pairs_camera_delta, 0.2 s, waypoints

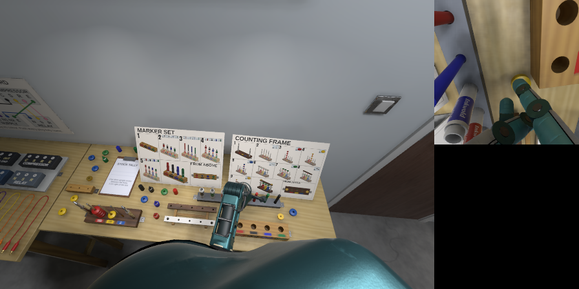R 82 278 848, -9 66 74, -66 52 -55, 30, tips 0 35 135, 15 9 162, -15 9 162. Base. Head -35 52. Camera 1687, 0 -62 -79

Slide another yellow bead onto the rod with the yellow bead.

position x=-12 y=+2 z=-28 rotation rx=+0.3 ry=+0.0 rz=+0.0 thumb thumb_x=+0 thumb_y=+0 thumb_z=+0 index index_x=+0 index_y=+0 index_z=+0 middle middle_x=+0 middle_y=+0 middle_z=+0 | base forward=+0 left=+0 turn_left=+0.0 | head pan=+0.1 tilt=+0.0
